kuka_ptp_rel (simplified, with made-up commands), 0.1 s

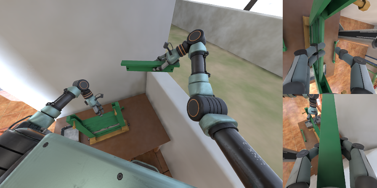R joints 67 -16 51 45 -108 21, 618 90 647, -15 73 -66, 98 21 1, 14, tips 0 -15 145, 12 16 146, -12 16 145. L joints -2 54 96 80 -102 49, 360 404 364, -22 -40 -89, -70 -57 43, 24, tips 0 21 145, 12 -20 146, -12 -20 146. Torso joints 937. Base. Head 17 50. Camera 128 25 979, 61 19 -77, 29 -96 0

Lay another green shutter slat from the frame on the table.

R: PTP_REL {A1 -0.18, A2 -0.02, A3 0.42, A4 0.00, A5 -0.18, A6 0.14}
R: GRIP(0.0)
L: PTP_REL {A1 -0.38, A2 -1.30, A3 -1.04, A4 -1.55, A5 0.63, A6 -1.21}
L: GRIP(23.4)
